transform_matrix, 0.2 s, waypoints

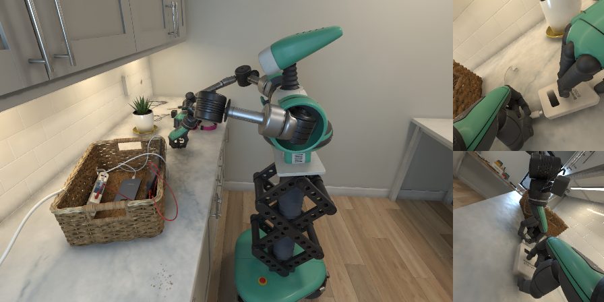R 520 -199 940, 9 32 -94, 15 93 33, 25, tips 15 19 124, 15 75 126, 6 43 74, -10 40 66, -22 39 59. L 521 -83 919, -5 -6 -100, -99 -15 6, 0, tips 14 -39 107, 19 -51 108, 7 -44 66, -10 -42 59, -22 -41 53. Base. Camera 236 1008 1494, 4 -88 -47, -100 -5 1
right matrix: -0.985 0.149 0.085 0.520 0.168 0.931 0.323 -0.199 -0.031 0.333 -0.942 0.940; gripper: 0.025; thumb: 0.015 0.019 0.124; index: 0.015 0.075 0.126; middle: 0.006 0.043 0.074; ring: -0.010 0.040 0.066; little: -0.022 0.039 0.059
left matrix: 0.153 -0.987 -0.053 0.521 -0.987 -0.150 -0.060 -0.083 0.051 0.062 -0.997 0.919; gripper: 0.000; thumb: 0.014 -0.039 0.107; index: 0.019 -0.051 0.108; middle: 0.007 -0.044 0.066; ring: -0.010 -0.042 0.059; little: -0.022 -0.041 0.053
base: 0.000 0.000 0.000

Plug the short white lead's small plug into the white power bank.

right matrix: -0.986 0.152 0.075 0.520 0.167 0.939 0.301 -0.199 -0.025 0.309 -0.951 0.929; gripper: 0.022; thumb: 0.015 0.019 0.125; index: 0.015 0.071 0.125; middle: 0.006 0.044 0.074; ring: -0.010 0.041 0.066; little: -0.021 0.039 0.059
left matrix: 0.162 -0.985 -0.060 0.523 -0.986 -0.158 -0.055 -0.083 0.045 0.068 -0.997 0.917; thumb: 0.018 -0.043 0.105; index: 0.020 -0.046 0.105; middle: 0.007 -0.044 0.065; ring: -0.011 -0.043 0.057; little: -0.021 -0.041 0.053
